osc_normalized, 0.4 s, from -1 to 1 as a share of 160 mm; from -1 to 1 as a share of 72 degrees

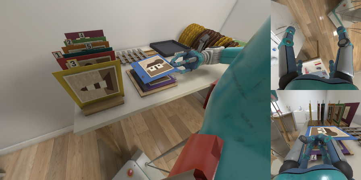R 257 -402 48, 42 91 -4, 63 -32 -70, 1, tips 0 -7 123, 9 0 124, 0 7 124, -8 0 123. L 343 467 347, 0 1 -100, 0 -100 -1, 126, tips 0 73 123, 73 0 123, 0 -73 123, -73 0 123. Base. Head -45 46. Camera 133 -57 248, 49 -49 -72, -71 -71 0

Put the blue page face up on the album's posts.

[-0.003, 0.003, -0.029, -0.005, 0.000, 0.000, 1.00, 0.000, 0.000, 0.000, 0.000, 0.000, 0.000, 0.000, 0.000, 0.000, 0.000, 0.000, 0.000, 0.000, 0.000, 0.000, 0.000, 0.000, 0.000, -1.00, 0.000, 0.000, 0.000, 0.000, 0.000, 0.000, 0.000, 0.000, 0.000, 0.000, 0.000, 0.000, 0.000, 0.000, 0.000, 0.000, 0.000]
